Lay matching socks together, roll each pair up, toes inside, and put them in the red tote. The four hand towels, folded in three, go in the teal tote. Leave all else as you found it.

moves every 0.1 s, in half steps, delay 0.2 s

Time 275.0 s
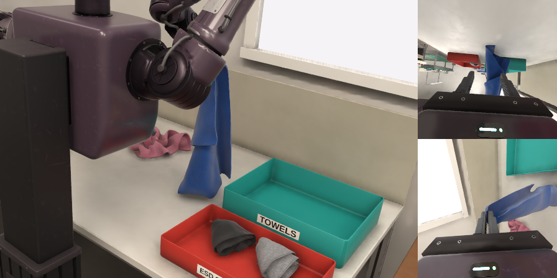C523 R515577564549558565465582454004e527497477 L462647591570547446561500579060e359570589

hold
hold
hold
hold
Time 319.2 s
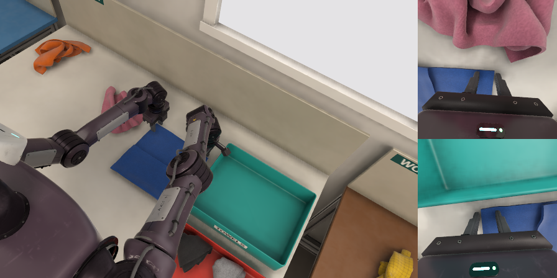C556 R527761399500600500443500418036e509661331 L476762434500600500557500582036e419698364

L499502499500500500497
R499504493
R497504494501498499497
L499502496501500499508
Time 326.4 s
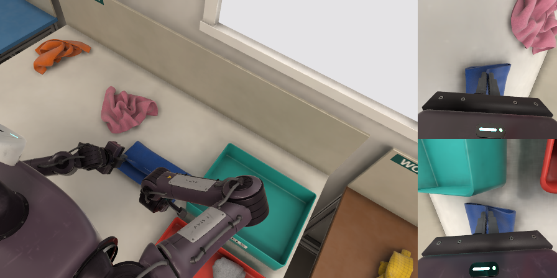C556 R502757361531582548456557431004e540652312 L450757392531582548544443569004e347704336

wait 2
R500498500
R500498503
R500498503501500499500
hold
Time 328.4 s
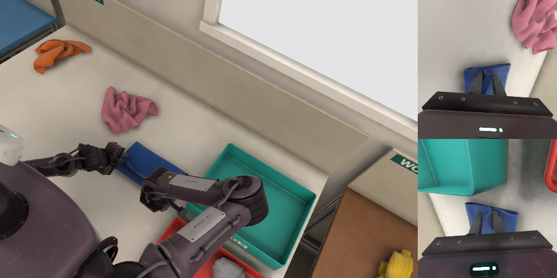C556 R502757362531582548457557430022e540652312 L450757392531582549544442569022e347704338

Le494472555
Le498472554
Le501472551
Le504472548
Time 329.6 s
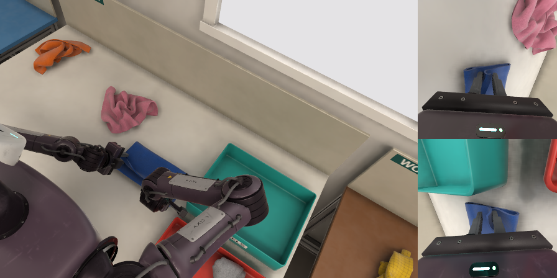C556 R502757362531582548457557430022e540652312 L450757392531581549543442569022e347684370

Le519474532
Le520474530
Le522472532
Le525472529
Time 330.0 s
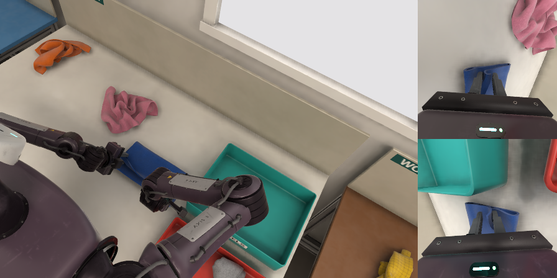C556 R502757362531582548457557430022e540652312 L450757392531581549544442569022e351678377

Le526472528
Le527470529
Le529470528
L500500497e532470525
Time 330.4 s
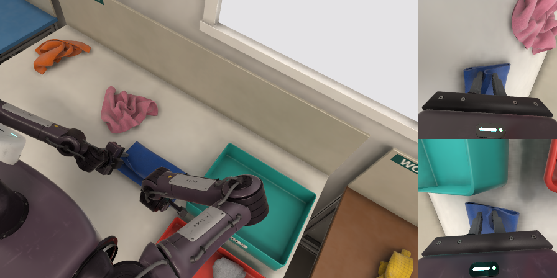C556 R502757362531582548457557430022e540651312 L450757392531581549544442569022e355671384

Le536466527
Le537466525
R500498497500500500518 L497500497499500501518e538466522
R496492490499500501500 L496494493e524476513
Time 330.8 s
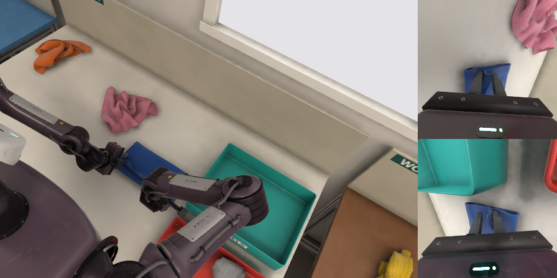C556 R502757362531582548457557430022e540652312 L450757392531581549544442569022e362664390

R491486481497500503500 L493486487497500503500
R484480474496500504500 L488480481493500504500
R480476470494502505500e503492497 L488474478491500505500
R484476477493504507500e503490497 L491474484491496505500
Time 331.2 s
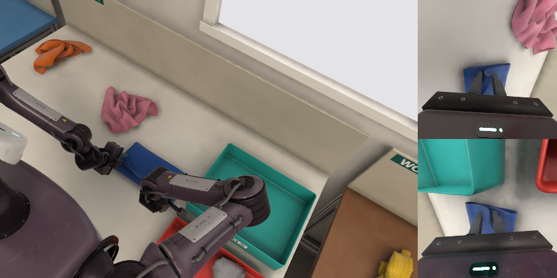C556 R501755358529584546455555429035e541651311 L448755390530584546545445571022e365658392

R491478487493508510500e503488494 L495478491489492505500
R497480494494518511500 L499482496486484502500
R501482499494526511500 L501484501487474501500
R503482503494530514500 L501486504487470501500
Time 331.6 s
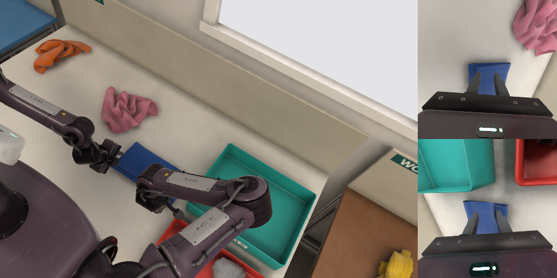C556 R498750355527587541449549429040e541649310 L447750388525588541543452576038e365658392

R501482507494530514500 L504484504486470500500e532492511
R503484509494530514500 L507484507486470500500e536486510
R504484510494530514500 L508486509484470501500
R505486511495530513500 L510490507484470501500
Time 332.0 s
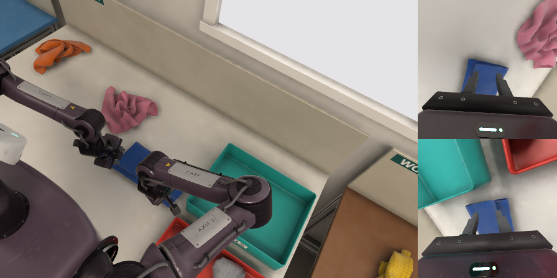C556 R499747357525592530430539441040e542649310 L447747389517592536524461589040e370658394

R502488511495530513500e497490506 L508490509486470500500
R502490511494530514500e494476508 L510492507486470500500e522490506
R504492510495528513500e497482506 L508494506486470500500e524480508
R504496507495530513500 L507496504486470500500e525476506
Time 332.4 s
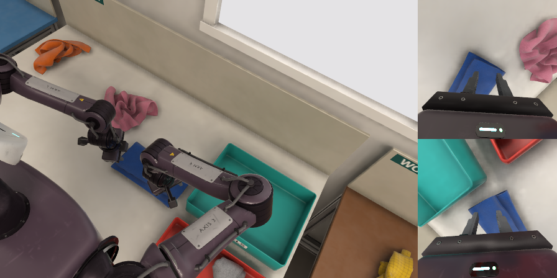C556 R500744360522595521414529458040e542648310 L449745392510595528503471596040e375657395

R503498506495532513500 L507498504489470500500e521486505
R503500506497532511500e496500504 L508498503490468498500
R503502506498530510500e494488508 L506500503490468498500e520494501
R501504504498530507500 L503504503492468500500e520488503
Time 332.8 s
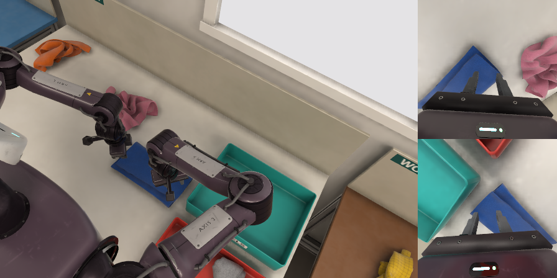C556 R500743362516598513404519478040e541646311 L451745393505598520480481596040e380653397

R501506504498532507500 L506506503492468500500e523486504
R503508503498532510500 L507506502493468498500
R503508503498532510500 L507506502493468498500
R503510506498532507500 L506510500492468500500
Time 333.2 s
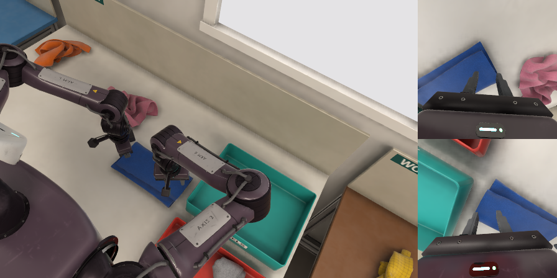C556 R501745363512599507401511505040e541646311 L453746395501599514454488588040e385651397

R501514504498532507500 L507510502490468498500
R500516503498532510500 L506514500492468497500
R500516503498532510500e499516499 L506514500493468498500
R501518504498532507500e497516500 L507516499492470500500
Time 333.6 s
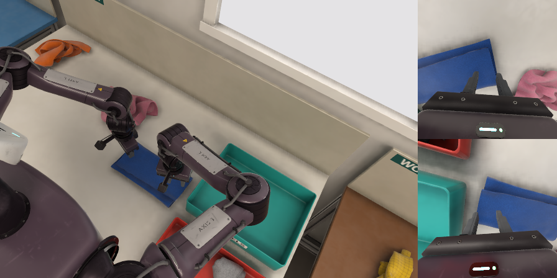C556 R501748365508600503404506526040e540649311 L454749395500600508435494576040e386653397

R503520503498530507500e497520500 L507516499492470500500
R501518501498526507500e499518499 L504516499493474498500
R500512500500518506500e499514499 L503510500496482498500
R499508499500510503500e497504503 L501504499499490499500
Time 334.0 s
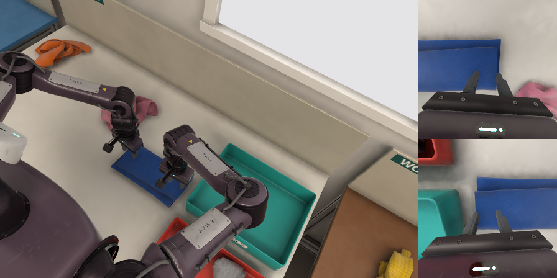C556 R502752366502600500412501548040e540653311 L455753396499600501419499559040e387656397

Re497502503 L500500497
hold
hold
R499508496 L499510493
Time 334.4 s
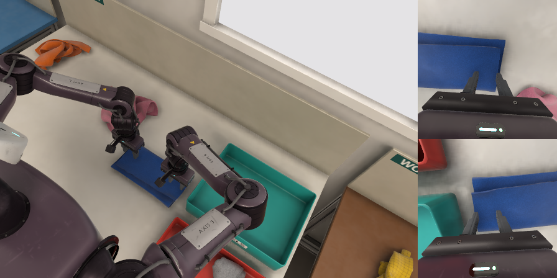C556 R502754366500600500416500554040e540655311 L456754396500600500416500554040e387657396

R496518493 L499520487
R493524493 L499524487
R493522493 L500520489
R496512496 L500512492
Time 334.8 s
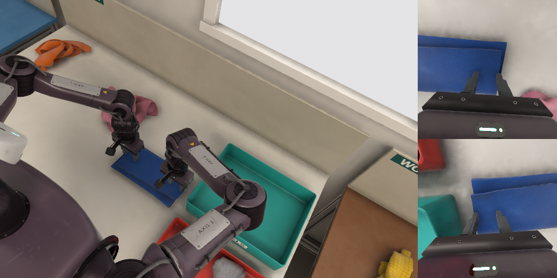C556 R501756366500600500416500554040e540656311 L456757394500600500416500554040e387659396

hold
L500500497
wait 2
R499502496
R499506496 L500502497
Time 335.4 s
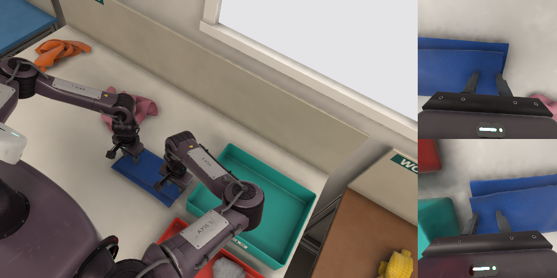C556 R500759365500600500416500554040e539658311 L456759393500600500416500554040e388660396

R500506497
R500504497
R500504497 L499502499
hold
R500504497
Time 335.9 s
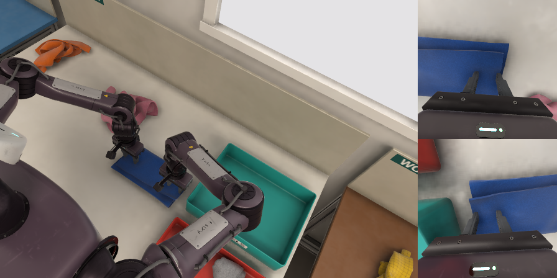C556 R500760365500600500416500554040e539658311 L456759393500600500416500554040e388661396

L499504499
R500504497
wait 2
R499504499500500500497 L500502497499500501497
R497504500 L502502496
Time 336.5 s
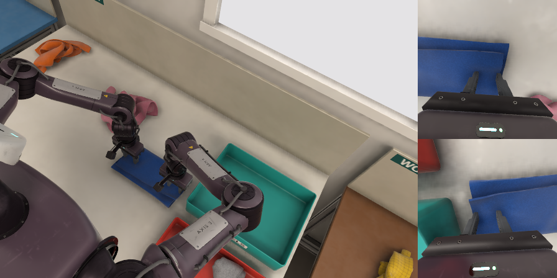C556 R500760365500600500416500554040e539659311 L456760393500600500416500554040e388661396

R494504500 L503502494500500500500
R494504500500500500496 L504502493500500500496
R494506500 L506502495500500500508
R494504500500500500497 L506504495500500500497
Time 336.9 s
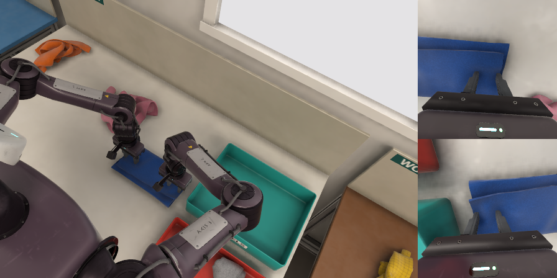C556 R500760366500600500416500554036e539659311 L456760393500600500416500554036e389661396

R493504501 L504502493
R494506503500500500497 L504502493
R494504503 L506502495500500500508
R494504500500500500497 L506504495
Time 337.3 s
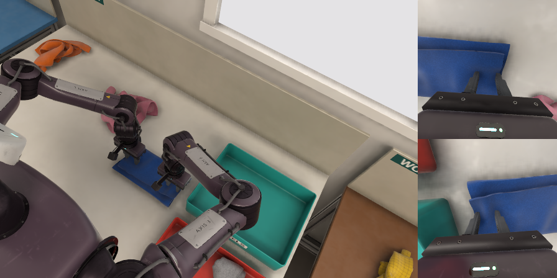C556 R499760366500600500416500554031e538659312 L457760392500600500416500554037e390661396

R493504501 L506504495500500500497
R493504501499500501497 L504502493
R493504501 L503502494
R493504501500500500497 L503502494
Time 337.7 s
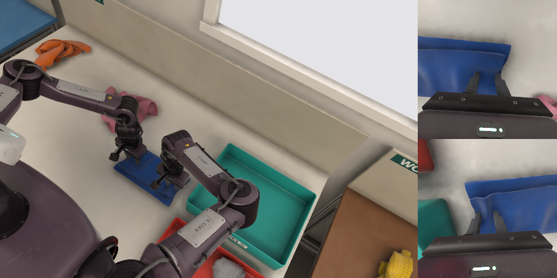C556 R498760367500600500416500554026e537659313 L459760391500600500416500554035e391661395

R493504501 L506502495
R494504503500500500497 L506502495500500500497
hold
R497504500501500501497 L500504497500500500497
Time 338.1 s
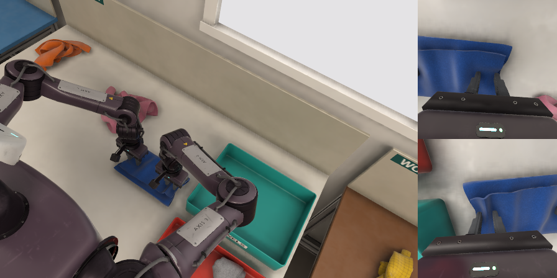C556 R497760367500600500416501554022e536659314 L460760391500600500416500554028e392662395

hold
R499506499500500500497 L500502497500500500497
hold
R499506499500500500497 L499502499500500500497
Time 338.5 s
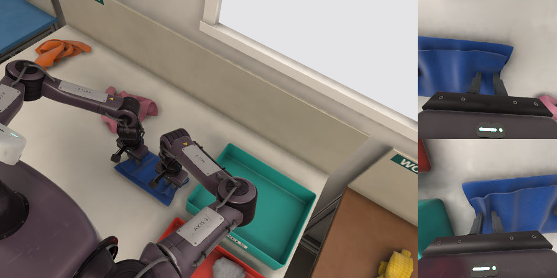C556 R496760368500600500416500554017e536659314 L460760391500600500416500554024e392662395

hold
R500506497500500500497 L499504499500500500497
hold
R500504497500500500497 L499502499500500500497
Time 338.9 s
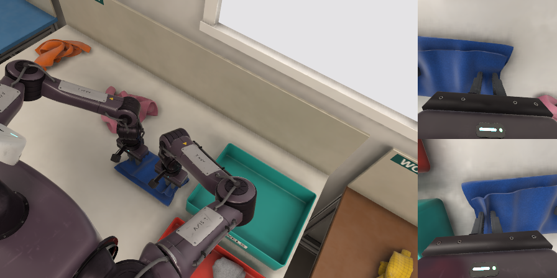C556 R496760368500600500415500553012e536659314 L460760391500600500416500554020e392662395

hold
R500506497500500500497
hold
hold
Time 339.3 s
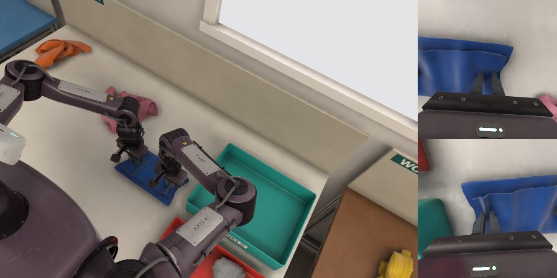C556 R496760368500600500415500553006e536659314 L460760391500600500416500554018e392662395

L499504499500500500491
L499504499500500500491
R500504497500500500490 L499504499501498501495
L499504499501498501495
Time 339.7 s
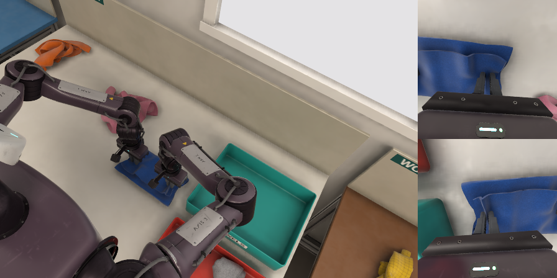C556 R496760368500600500415500553006e536659314 L460759390500600500416500554010e392662395

R500506497 L499504499500500500500
hold
hold
L499504499500500500490
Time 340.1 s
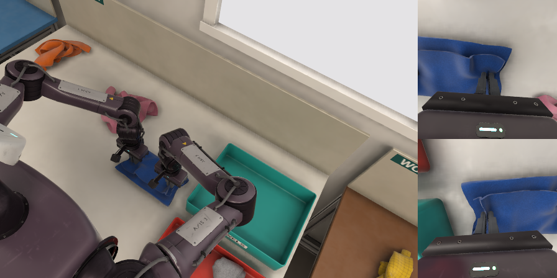C556 R496760368501600500415500553005e536659314 L460759391500600500416500554005e392662395

R500504497
hold
hold
R500500497 L501500499
R500494497 L501494499
